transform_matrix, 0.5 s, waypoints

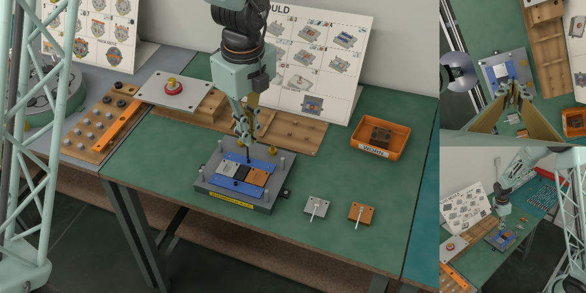R 634 -122 917, 0 0 -100, 92 -40 0, 3. Base. Camera -55 -458 1672, 60 36 -72, 44 -90 -9
matrix: 0.402 0.916 -0.005 0.634 0.916 -0.402 0.002 -0.122 0.000 -0.005 -1.000 0.917; gripper: 0.003
base: 0.000 0.000 0.000

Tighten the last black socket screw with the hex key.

matrix: -0.276 0.961 -0.002 0.625 0.961 0.276 -0.001 -0.121 0.000 -0.003 -1.000 0.930; gripper: 0.000
